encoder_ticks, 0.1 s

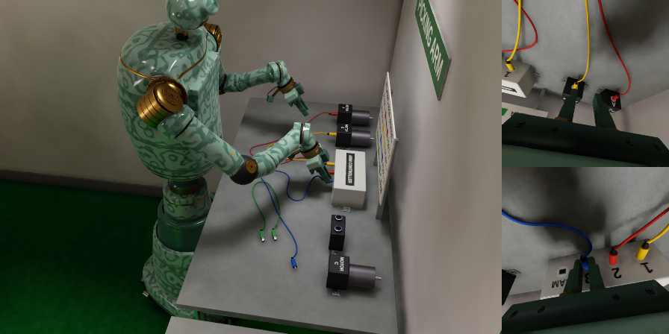R joints 50 1 -68 72 42 -93 92, 538 25 850, 50 -1 -86, -1 100 -1, 12. L joints -1 31 1 131 53 -106 61, 421 337 937, 56 8 -82, -15 99 -1, 30. Torso joints 380. Base. Camera 521 -1309 1932, -15 77 -62, 98 19 -1
2612,2055,1275,2871,2520,988,3090,12,2033,2404,2057,3537,2651,841,2738,30,380,0,0,2048

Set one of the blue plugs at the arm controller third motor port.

2612,2056,1275,2872,2522,985,3090,27,2033,2404,2057,3537,2650,841,2738,30,380,0,0,2048
